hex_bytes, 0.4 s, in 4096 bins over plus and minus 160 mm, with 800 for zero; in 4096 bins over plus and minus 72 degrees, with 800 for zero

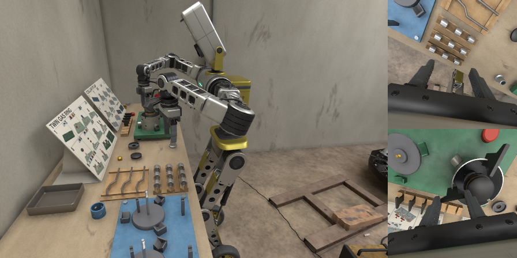R -290 405 1293, -1 100 1, 62 1 -78, 47. L -90 366 783, 0 100 0, -42 0 91, 71. Base. Camera 571, 0 40 92, 100 -1 0

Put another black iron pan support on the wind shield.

7FF7FF8058008008006FD8008008008008008005B3800800800
